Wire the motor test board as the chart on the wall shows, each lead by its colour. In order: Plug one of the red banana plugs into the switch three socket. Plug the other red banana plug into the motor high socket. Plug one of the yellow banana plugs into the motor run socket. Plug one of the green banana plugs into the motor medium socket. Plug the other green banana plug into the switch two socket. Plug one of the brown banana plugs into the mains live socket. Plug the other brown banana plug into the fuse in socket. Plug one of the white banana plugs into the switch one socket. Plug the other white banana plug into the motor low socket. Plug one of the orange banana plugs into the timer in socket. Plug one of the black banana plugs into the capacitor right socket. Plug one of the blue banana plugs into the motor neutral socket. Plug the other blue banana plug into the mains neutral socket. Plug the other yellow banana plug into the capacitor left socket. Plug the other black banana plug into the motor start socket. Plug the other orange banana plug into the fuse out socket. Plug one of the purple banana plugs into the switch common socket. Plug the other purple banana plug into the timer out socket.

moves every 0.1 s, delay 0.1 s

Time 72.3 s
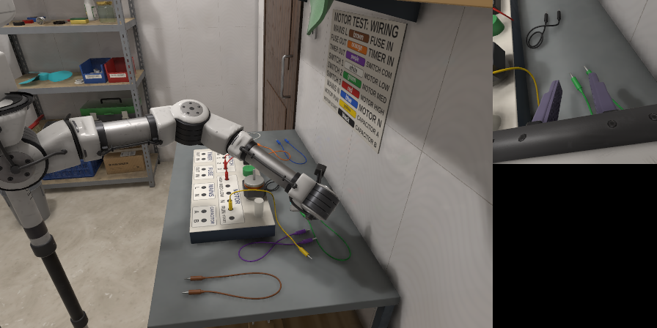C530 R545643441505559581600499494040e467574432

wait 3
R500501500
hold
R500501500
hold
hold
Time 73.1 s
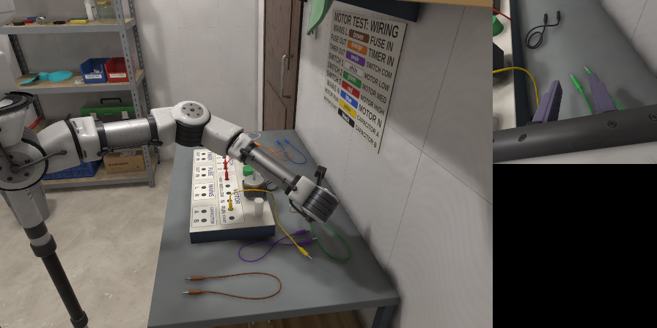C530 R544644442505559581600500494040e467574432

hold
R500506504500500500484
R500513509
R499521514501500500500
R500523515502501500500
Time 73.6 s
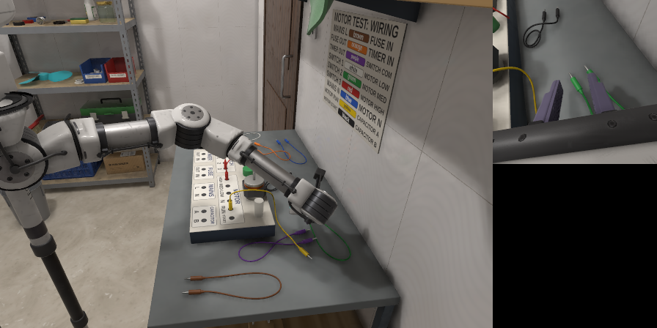C530 R544648444505558581600500494030e467576432

R500523512
R500518508
R500513503
R500507501
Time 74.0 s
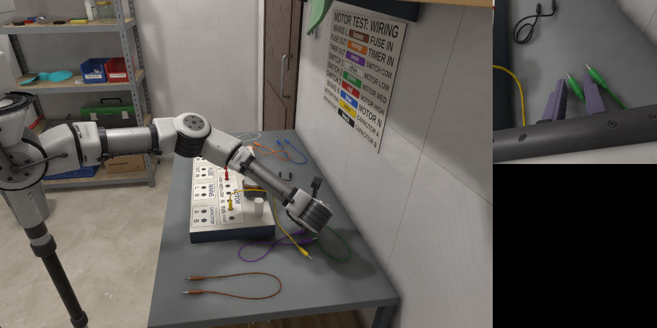C530 R544657449506557582600500493024e467582432

R500503500
R500501500
R500500500500500500476
hold
hold
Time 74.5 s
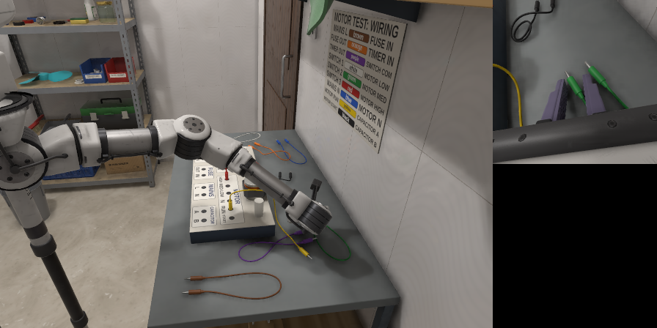C530 R544658449506557582600500493024e467583431

hold
hold
hold
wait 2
R500498500e502496499
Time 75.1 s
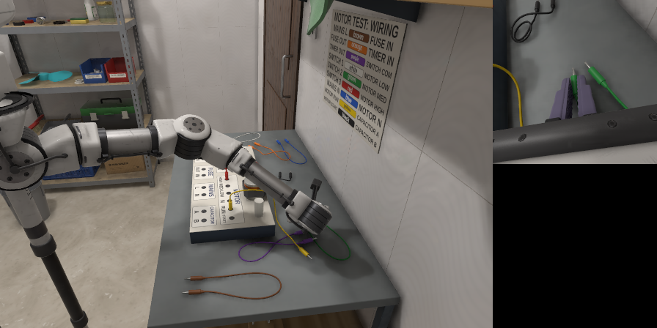C530 R544658449506557582600500493009e467583431

R500493500
R500485500
R499478500500499499500
R498471501499497496500
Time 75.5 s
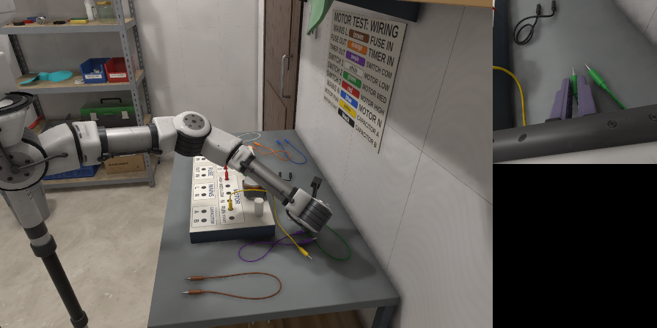C530 R544655449506557582600500493009e467581432

R498466502498495493500
R496462502497492487500e491477515
R493461502496488481500
R491460503495484477500
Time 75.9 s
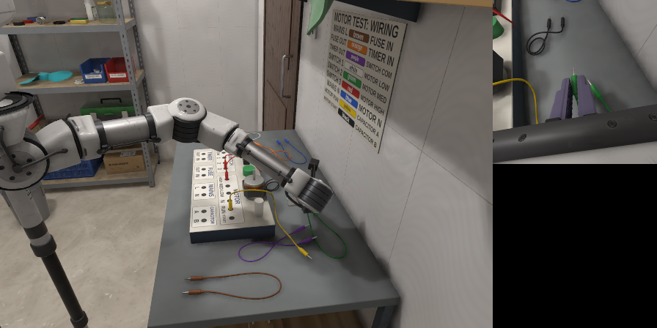C530 R543641449507559581599488500009e464573437

R490460504494482474500
R491459504493481473500e482484519
R491460503493480473500e482486517
R490460503493479473500e484490515
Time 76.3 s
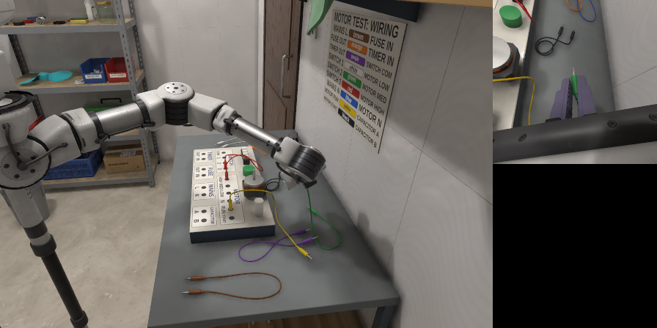C530 R540624450510563577585454527009e456565446

R490460503493479474500e483487514
R489462504492479474500e483480512
R488465504492479474500e482472510
R483471506491479475500e478477513
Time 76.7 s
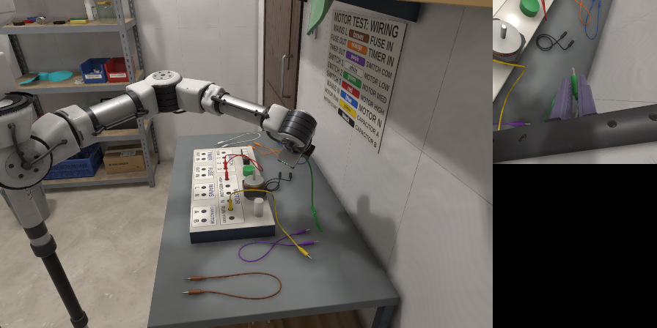C530 R535607452513567573549432554009e449559452

R478478508491478475500e474481515
R473486511491478476500e469484517
R469491512490478476500e466496520
R466494512490477476500e464504521
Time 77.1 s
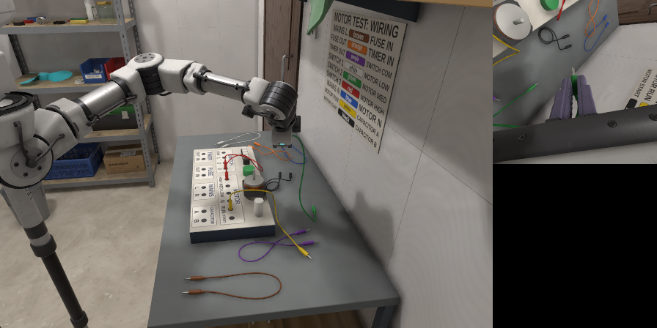C530 R526597455516571568502431572009e438550459

R466496513490476477500e462497518
R466498513490476478500e461498516
R466500513489476478500e459508517
R466502514489476478500e459519517
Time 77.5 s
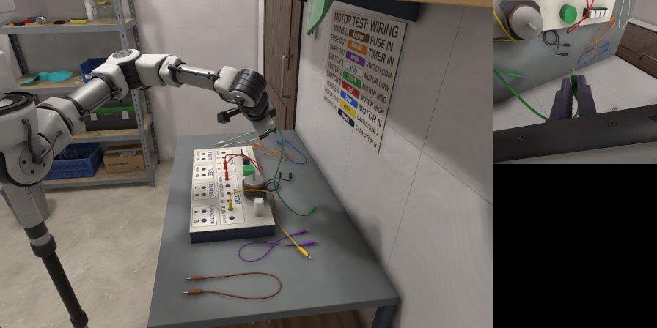C530 R512595460519575563455449574009e422550467

R466504515489476479500e459518514
R467506514489477480500e458506509
R469509512490478482500e460506507
R474517510492482486500e467515506
